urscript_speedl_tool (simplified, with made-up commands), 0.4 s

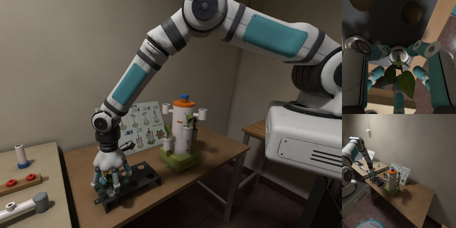R -195 426 466, 0 100 0, -1 0 -100, 54, tips 0 -35 147, 33 -11 147, 20 29 147, -20 28 147, -34 -11 146. Base. Camera 1254, 1 30 95, 100 -5 0

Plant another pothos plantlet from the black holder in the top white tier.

speedl(in_tool([0.000, 0.000, 0.052, 0.00, 0.00, 0.00]), a=5)
rq_move(191)
set_thumb([0.000, 0.018, 0.002])
set_index([-0.013, 0.004, 0.002])
set_middle([-0.008, -0.012, 0.002])
set_ring([0.009, -0.012, 0.002])
set_little([0.014, 0.004, 0.002])
set_base([0.000, 0.000, 0.000])
